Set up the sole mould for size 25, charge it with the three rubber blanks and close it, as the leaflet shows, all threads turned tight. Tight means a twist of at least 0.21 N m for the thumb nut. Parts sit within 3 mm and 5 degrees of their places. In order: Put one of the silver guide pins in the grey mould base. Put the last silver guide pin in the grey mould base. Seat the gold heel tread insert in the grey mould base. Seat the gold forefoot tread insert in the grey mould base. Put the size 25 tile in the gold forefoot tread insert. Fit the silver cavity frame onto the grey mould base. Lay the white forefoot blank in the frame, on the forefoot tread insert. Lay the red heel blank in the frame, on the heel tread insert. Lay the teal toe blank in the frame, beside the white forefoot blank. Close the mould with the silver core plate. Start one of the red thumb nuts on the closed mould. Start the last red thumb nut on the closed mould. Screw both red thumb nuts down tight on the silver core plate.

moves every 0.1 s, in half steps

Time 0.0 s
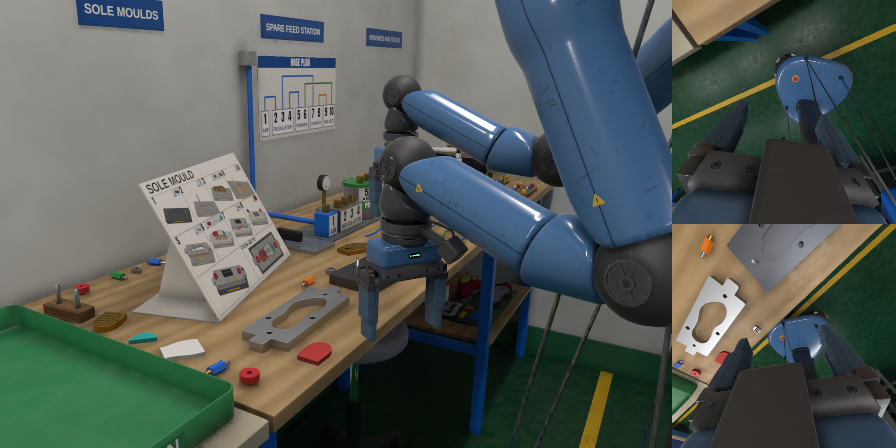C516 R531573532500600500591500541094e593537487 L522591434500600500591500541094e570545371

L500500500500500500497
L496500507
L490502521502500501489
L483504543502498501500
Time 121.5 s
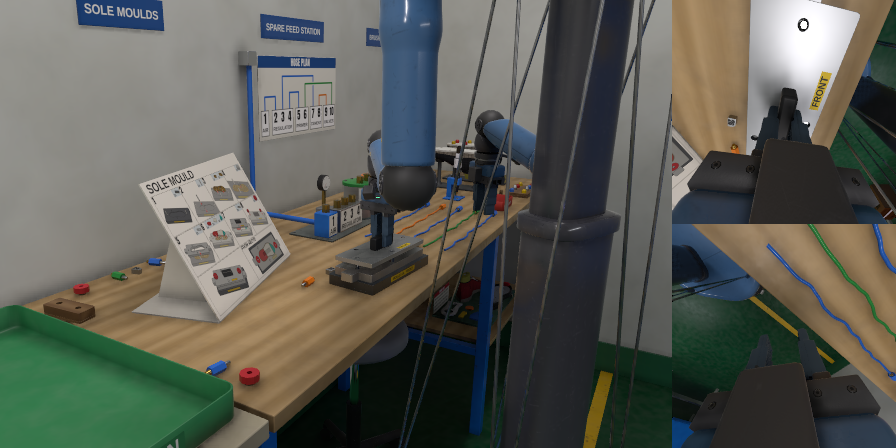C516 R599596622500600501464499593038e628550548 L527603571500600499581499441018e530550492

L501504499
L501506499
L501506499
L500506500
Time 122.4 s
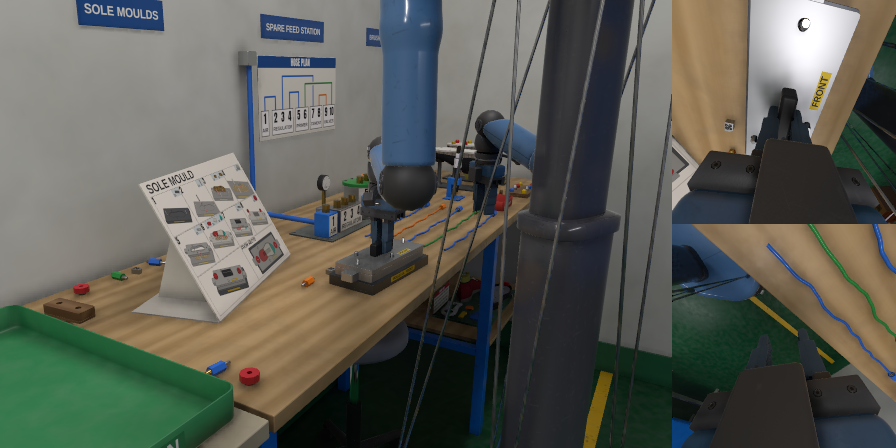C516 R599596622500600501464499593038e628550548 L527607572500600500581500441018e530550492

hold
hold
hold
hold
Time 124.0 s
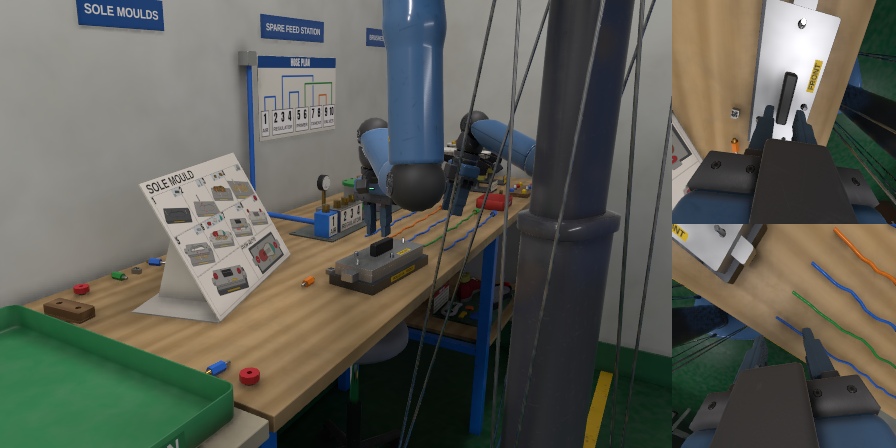C516 R576595616478598495476500597050e628550551 L524596569508599510582499443028e533548485

hold
R501500501
hold
hold
hold
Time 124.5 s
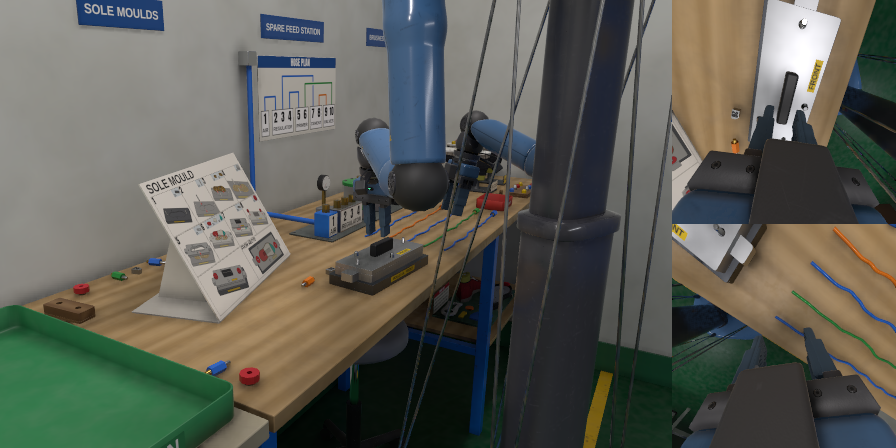C516 R576595617479598495476500597053e628550551 L524596569508599511582500443028e534548484

hold
hold
hold
R499500499
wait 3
B498501503
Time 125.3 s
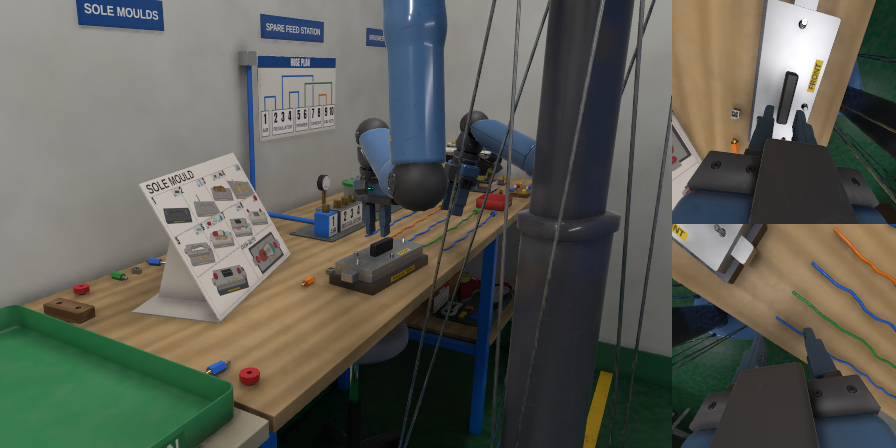C516 R576595616479598495476500597053e628550551 L524596569508599511582500443028e534548484

B495505510
B491510520
B486516530
B481520540
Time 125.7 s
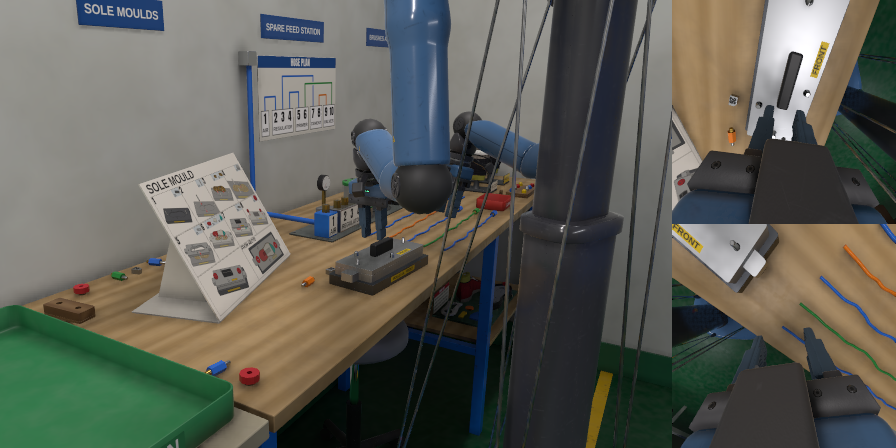C516 R569595611479598493471500596053e625550548 L520596561507599511586500448028e534548476

B477524548
B473527555
B470530562
B468532567
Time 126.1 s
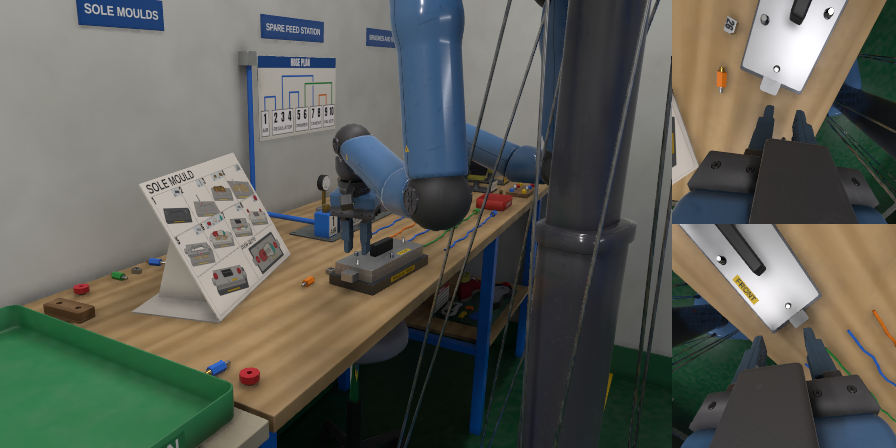C516 R549595590480598490455500589053e615550538 L510596532505599512593499463028e538548452

B467533570
B466534572
B465534572
B466534571
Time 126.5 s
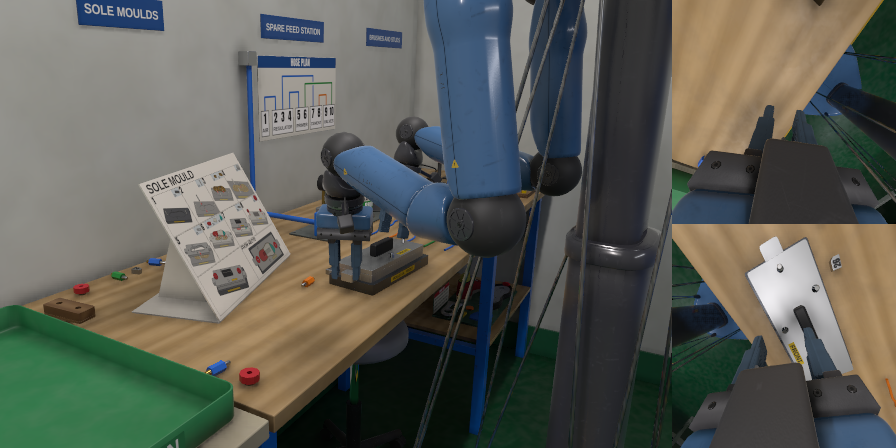C516 R530595559483598486437500577053e606550523 L504596494503599513599499484028e549548422

L502498499 B467532568
B470530563
R503500503 B473527557
B477524550
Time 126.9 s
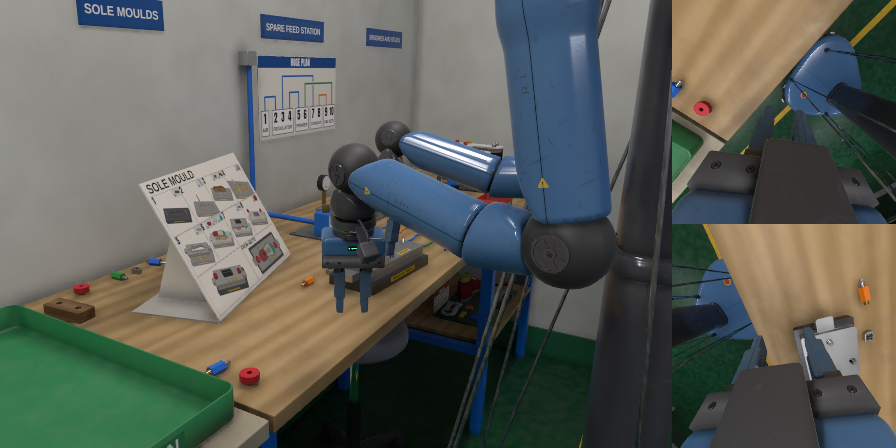C516 R519594528486598484423499563053e600550508 L506595459500599514600500504028e565548398

B481520542
B485516533
B490512523
B494507513
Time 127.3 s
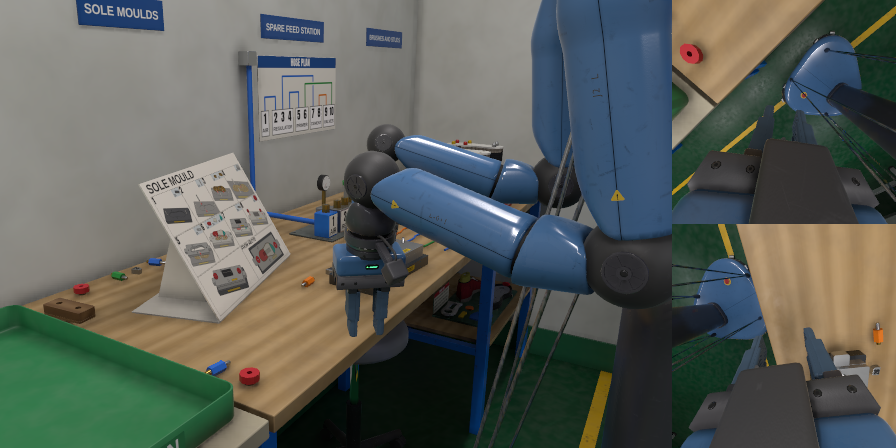C516 R516594511488598482416499555053e598550500 L510595441498599514599500515028e575548386

hold
hold
hold
hold
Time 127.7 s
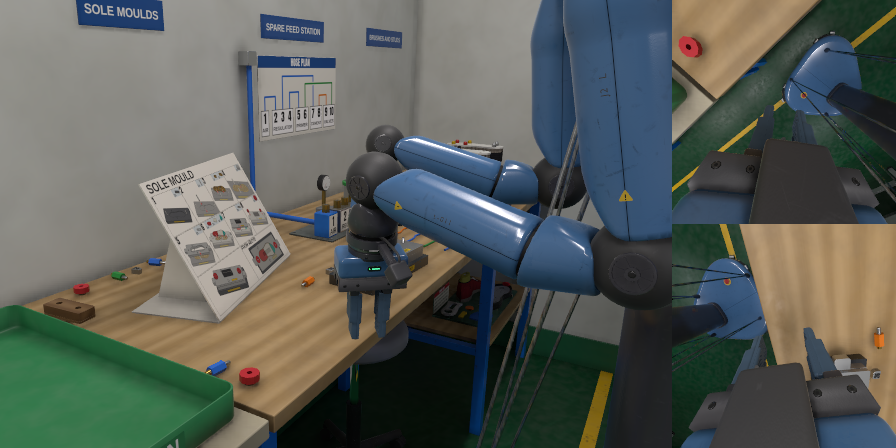C516 R515595511488598482416500554053e598550499 L511595440498599513599500515028e575548386

hold
hold
hold
hold
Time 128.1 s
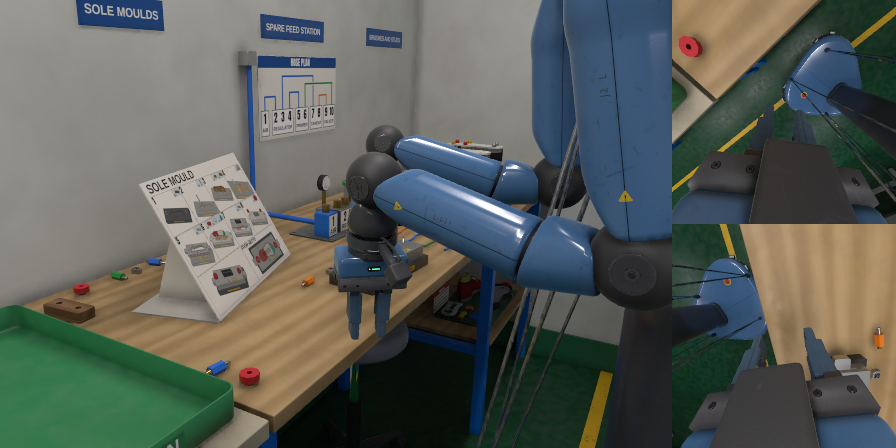C516 R516594510488598482416500554053e598550499 L511595440498599513599500515028e575548386

hold
R492500492
R480500476502498498500
R464502454504494498500
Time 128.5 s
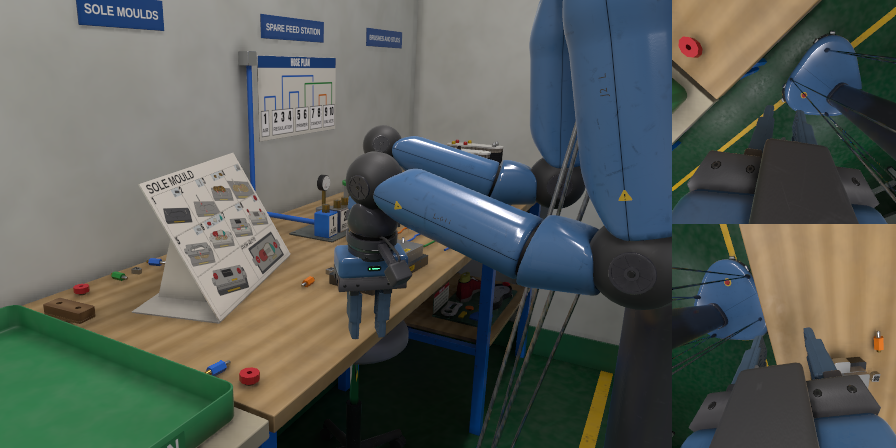C516 R513595508489598482416500554053e597550500 L511595440498599513599500515028e575548385

R452502436506494496500
R437502420506492496500
R429502412508490496500
R425502408508490496500
